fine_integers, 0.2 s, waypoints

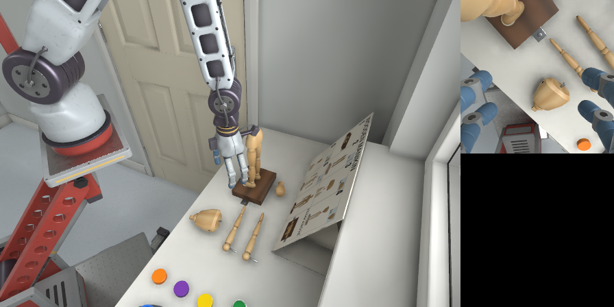R 512 -226 175, -2 1 -100, -12 -99 -1, 86, tips 19 -51 146, 18 51 147, -18 51 147, -18 -51 146. Base. Camera 255 -751 774, 33 66 -67, 86 -50 -7
51161,-22633,17524,-31235,1809,311,8640,1853,-5118,14626,1842,5121,14686,-1842,5115,14661,-1842,-5087,14633,0,0,0

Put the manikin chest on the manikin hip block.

47054,-23436,13886,-30729,6077,284,8695,1852,-5111,14623,1842,5095,14680,-1842,5136,14654,-1842,-5075,14627,-10,-6,1
